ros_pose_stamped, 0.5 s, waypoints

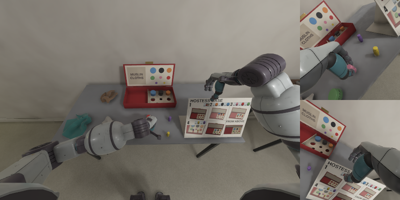R 541 -346 333, 3 0 -100, 100 -6 3, 59, tips 21 18 153, 30 98 155, 5 98 155. L 456 -10 52, 0 0 -100, -95 32 0, 15, tips 21 -37 153, 30 -73 154, 6 -73 154. Base. Head 0 48. Camera 127 0 732, 67 0 -74, 0 -100 0
right_pose: {position: {x: 0.5409, y: -0.3461, z: 0.3333}, orientation: {x: 0.729, y: 0.684, z: 0.008, w: 0.010}}
right_gripper: {position: 0.0595}
right_thumb: {thumb_x: 0.0210, thumb_y: 0.0180, thumb_z: 0.1535}
right_index: {index_x: 0.0300, index_y: 0.0976, index_z: 0.1546}
right_middle: {middle_x: 0.0054, middle_y: 0.0980, middle_z: 0.1547}
left_pose: {position: {x: 0.4564, y: -0.0099, z: 0.0524}, orientation: {x: 0.582, y: -0.813, z: -0.002, w: 0.000}}
left_gripper: {position: 0.0154}
left_thumb: {thumb_x: 0.0214, thumb_y: -0.0373, thumb_z: 0.1529}
left_index: {index_x: 0.0297, index_y: -0.0732, index_z: 0.1544}
left_middle: {middle_x: 0.0060, middle_y: -0.0731, middle_z: 0.1543}
base: {forward: 0.0000, left: 0.0000, turn_left: 0.000}
head: {pan: 0.000, tilt: 0.837}

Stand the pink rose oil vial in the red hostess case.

right_pose: {position: {x: 0.5409, y: -0.3461, z: 0.3335}, orientation: {x: 0.729, y: 0.684, z: 0.009, w: 0.010}}
right_gripper: {position: 0.0599}
right_thumb: {thumb_x: 0.0209, thumb_y: 0.0181, thumb_z: 0.1535}
right_index: {index_x: 0.0299, index_y: 0.0980, index_z: 0.1545}
left_pose: {position: {x: 0.4569, y: -0.0101, z: 0.0832}, orientation: {x: 0.582, y: -0.813, z: -0.002, w: 0.000}}
left_gripper: {position: 0.0004}
left_thumb: {thumb_x: 0.0222, thumb_y: -0.0435, thumb_z: 0.1516}
left_index: {index_x: 0.0296, index_y: -0.0697, index_z: 0.1532}
left_middle: {middle_x: 0.0060, middle_y: -0.0712, middle_z: 0.1533}
base: {forward: -0.0001, left: -0.0001, turn_left: 0.000}
head: {pan: 0.002, tilt: 0.836}
